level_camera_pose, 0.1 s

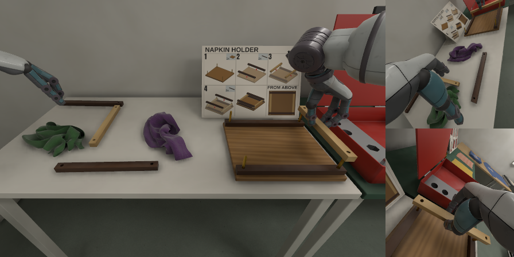R 414 332 509, 0 100 -2, 100 0 -1, 18, tips 21 39 153, 30 77 154, 6 78 154. L -418 227 409, 1 100 0, -71 0 -71, 119, tips 22 14 152, 30 -130 154, 6 -130 154. Base. Head 0 35. Camera 432, 0 58 81, 100 0 0
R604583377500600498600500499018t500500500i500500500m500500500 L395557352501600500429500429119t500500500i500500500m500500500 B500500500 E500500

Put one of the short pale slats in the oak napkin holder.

R604586377500600498600500499003t503524492i499483494m501492496
